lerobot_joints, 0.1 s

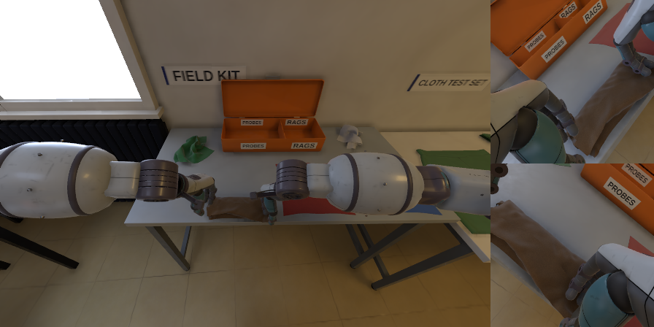R joints 93 48 -94 128 49 -78 77, 518 -88 856, -31 -3 -95, 94 13 -31, 29, tips 22 33 153, 30 83 155, 6 83 155. L joints 110 59 -110 136 42 -62 71, 526 141 910, -9 3 -100, -94 34 9, 30, tips 22 -33 153, 30 -84 154, 6 -84 155. Torso joints 480. Base. Head 0 45. Camera 197 0 1446, 71 0 -71, 0 -100 0
{"right_j1.pos": 92.9, "right_j2.pos": 48.3, "right_j3.pos": -94.0, "right_j4.pos": 128.2, "right_j5.pos": 49.3, "right_j6.pos": -78.2, "right_j7.pos": 76.7, "right_grip.pos": 25, "right_thumb_x.pos": 21.5, "right_thumb_y.pos": 33.2, "right_thumb_z.pos": 153.2, "right_index_x.pos": 29.8, "right_index_y.pos": 82.7, "right_index_z.pos": 154.6, "right_middle_x.pos": 5.8, "right_middle_y.pos": 83.3, "right_middle_z.pos": 154.5, "left_j1.pos": 110.4, "left_j2.pos": 59.1, "left_j3.pos": -110.1, "left_j4.pos": 136.2, "left_j5.pos": 41.9, "left_j6.pos": -62.2, "left_j7.pos": 70.7, "left_grip.pos": 25, "left_thumb_x.pos": 21.7, "left_thumb_y.pos": -33.2, "left_thumb_z.pos": 153.1, "left_index_x.pos": 30.0, "left_index_y.pos": -83.6, "left_index_z.pos": 154.3, "left_middle_x.pos": 5.7, "left_middle_y.pos": -83.7, "left_middle_z.pos": 154.7, "t1.pos": 480.5, "forward.pos": 0.0, "left.pos": 0.0, "turn_left.pos": 0.0, "pan.pos": 0.1, "tilt.pos": 45.1}

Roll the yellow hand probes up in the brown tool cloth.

{"right_j1.pos": 92.7, "right_j2.pos": 48.3, "right_j3.pos": -94.0, "right_j4.pos": 128.1, "right_j5.pos": 49.1, "right_j6.pos": -78.1, "right_j7.pos": 76.7, "right_grip.pos": 25, "right_thumb_x.pos": 21.7, "right_thumb_y.pos": 32.8, "right_thumb_z.pos": 153.3, "right_index_x.pos": 29.8, "right_index_y.pos": 83.0, "right_index_z.pos": 154.7, "right_middle_x.pos": 5.8, "right_middle_y.pos": 82.5, "right_middle_z.pos": 154.1, "left_j1.pos": 110.4, "left_j2.pos": 59.1, "left_j3.pos": -110.1, "left_j4.pos": 136.2, "left_j5.pos": 41.9, "left_j6.pos": -62.2, "left_j7.pos": 70.8, "left_grip.pos": 25, "left_thumb_x.pos": 21.8, "left_thumb_y.pos": -32.8, "left_thumb_z.pos": 153.1, "left_index_x.pos": 30.0, "left_index_y.pos": -83.2, "left_index_z.pos": 154.5, "left_middle_x.pos": 5.8, "left_middle_y.pos": -83.6, "left_middle_z.pos": 154.7, "t1.pos": 480.5, "forward.pos": -0.1, "left.pos": 0.0, "turn_left.pos": 0.0, "pan.pos": 0.1, "tilt.pos": 45.0}
